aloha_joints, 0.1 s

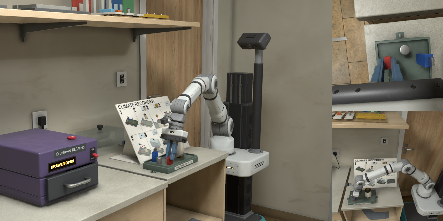R joints -13 42 64 -5 54 14, 781 145 59, 33 0 -94, 1 -100 0, 14. Torso joints 299. Camera 2297 1236 555, -80 -58 -15, -59 81 0
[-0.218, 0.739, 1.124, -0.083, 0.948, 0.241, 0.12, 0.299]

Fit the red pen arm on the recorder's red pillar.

[-0.218, 0.741, 1.124, -0.083, 0.946, 0.241, 0.22, 0.299]
